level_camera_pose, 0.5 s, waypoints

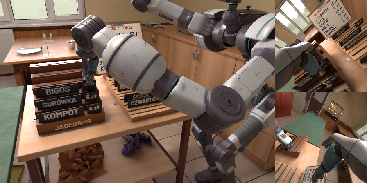R -156 -57 1051, 0 100 0, -95 0 -30, 119, tips 21 -14 152, 30 130 154, 6 130 155. L -196 305 766, -15 99 8, 34 12 -93, 0, tips 21 -46 153, 33 -67 154, 9 -65 154. Base. Camera 454, 0 42 91, 100 -1 0
R461486513500600500405500470119t500500500i500500500m500500500 L451576441485599508534512407000t500500500i500500500m500500500 B500500500

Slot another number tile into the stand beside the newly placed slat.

L450578441494599512535513407000t500478492i498510496m499511495
